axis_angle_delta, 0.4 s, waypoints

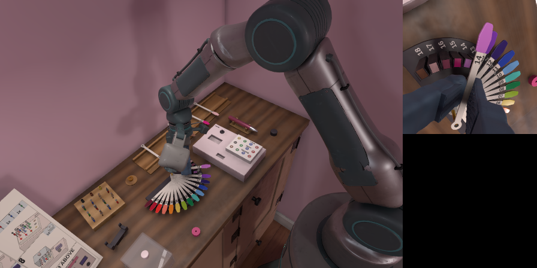R 514 100 72, -22 21 -95, -71 64 31, 7. Camera 112 413 768, 49 -48 -73, -74 -67 -6

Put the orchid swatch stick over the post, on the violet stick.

position: 0.0 0.0 -0.7; rotation: 0.38 -0.12 -0.92 0.2; gripper: 0.7
